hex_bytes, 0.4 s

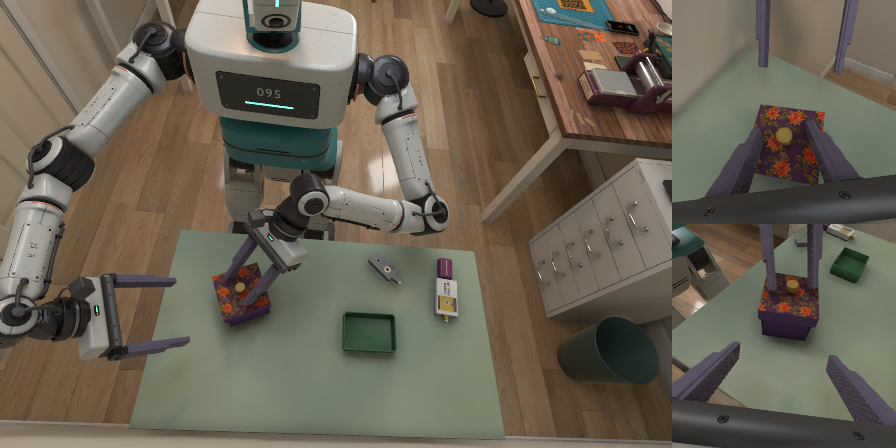R -240 768 203, 67 69 28, 38 0 -92, 118. L -114 755 256, -50 76 -42, -64 0 77, 60. Base. Camera 861, 10 87 48, 99 -11 0

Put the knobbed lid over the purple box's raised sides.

80080080080080080014E8367FF699800800800689800800800
